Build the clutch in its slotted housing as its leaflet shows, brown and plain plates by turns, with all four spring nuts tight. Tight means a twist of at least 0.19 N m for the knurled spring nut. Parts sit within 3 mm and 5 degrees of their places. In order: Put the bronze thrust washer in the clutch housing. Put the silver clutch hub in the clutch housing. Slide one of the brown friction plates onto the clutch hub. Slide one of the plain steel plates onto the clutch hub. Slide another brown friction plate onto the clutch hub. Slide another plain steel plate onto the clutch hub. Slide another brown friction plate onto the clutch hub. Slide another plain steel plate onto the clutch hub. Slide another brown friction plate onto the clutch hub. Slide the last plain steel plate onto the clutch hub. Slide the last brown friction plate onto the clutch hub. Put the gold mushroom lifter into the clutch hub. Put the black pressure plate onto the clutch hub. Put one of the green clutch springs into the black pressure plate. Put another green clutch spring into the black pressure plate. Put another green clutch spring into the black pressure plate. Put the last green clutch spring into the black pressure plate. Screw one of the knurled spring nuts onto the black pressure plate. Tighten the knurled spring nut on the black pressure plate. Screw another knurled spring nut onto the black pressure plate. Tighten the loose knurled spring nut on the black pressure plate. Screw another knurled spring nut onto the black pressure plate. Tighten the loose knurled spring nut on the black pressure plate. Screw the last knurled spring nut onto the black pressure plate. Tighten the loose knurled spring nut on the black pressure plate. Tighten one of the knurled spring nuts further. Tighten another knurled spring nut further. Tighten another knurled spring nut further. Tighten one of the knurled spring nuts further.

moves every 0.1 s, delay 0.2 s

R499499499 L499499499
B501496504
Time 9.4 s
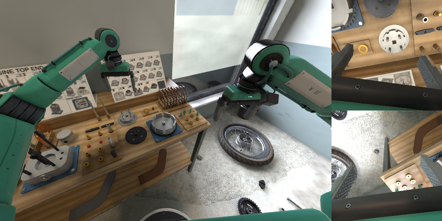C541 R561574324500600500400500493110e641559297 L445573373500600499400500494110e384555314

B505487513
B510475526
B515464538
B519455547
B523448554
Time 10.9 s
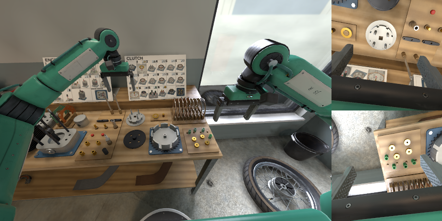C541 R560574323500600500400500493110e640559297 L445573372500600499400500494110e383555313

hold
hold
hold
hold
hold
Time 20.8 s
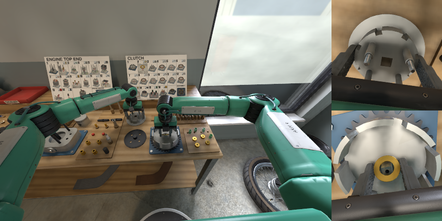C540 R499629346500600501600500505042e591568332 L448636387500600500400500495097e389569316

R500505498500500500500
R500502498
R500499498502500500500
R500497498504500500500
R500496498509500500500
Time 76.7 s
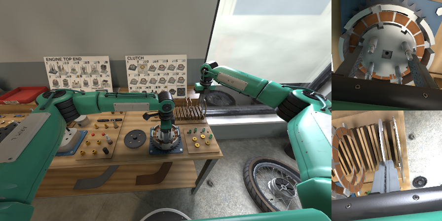C541 R556608395500600500600500505001e614558321 L499625345500600499494501600072e409558324

hold
R499496499 L499497499
R499487499 L499491499
R499475498 L499484498
R499463495e499482499 L499476498501500499500
R499454493 L497471498501500497500
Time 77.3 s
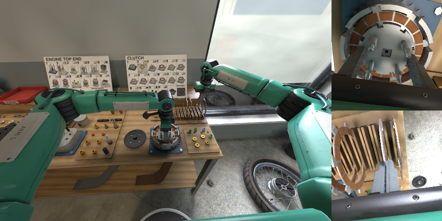C541 R556603394500600500600500505001e614556321 L499622345500600499494501600072e409557324

R499448492 L494468497500500494500e483487494
R499446491 L492469496500500490500
R499446490 L491472495501500487500
R495454487500500503500e500475495 L491475495501500486500
R487473481500500511500e510486491 L493476497501500486500
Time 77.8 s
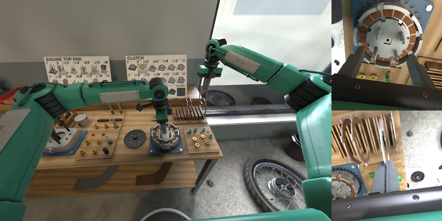C541 R556574390499600500600501505001e614543320 L496605344517599501494500600072e399552320

R483492475499500516500 L496477498501501486500
R482504474499500518500 L502478501501501486500
R480508474499500519500 L507478506501500486500
R480509474499500519500 L514479510500500486500
R480509474499500519500e519528488 L520481513500501486500
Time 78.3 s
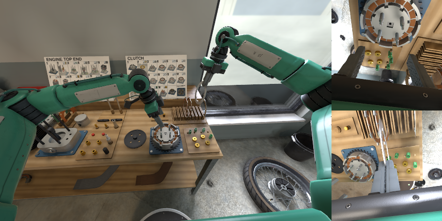C541 R547571379473596499596527505001e624545313 L497594345540592502494500600072e387555315

R480509474499500519500 L526482517501501486500
R480509474499500519500 L530482520501500485500
R481508473499500519500 L532482521501500485500
R482507475499500518500 L529483519501500487500
R485506479499500515500 L522487514501500490500e513506506
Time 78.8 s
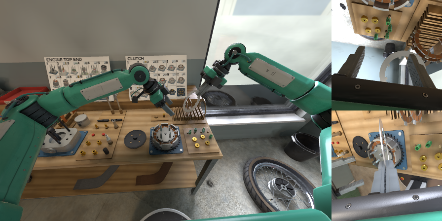C541 R537577365442581498581559504001e635558304 L511584355563578502495501600072e393562318

R488503485499500510500 L513491509501500493500e507505503
R493501492499500505500 L505495503
hold
hold
hold
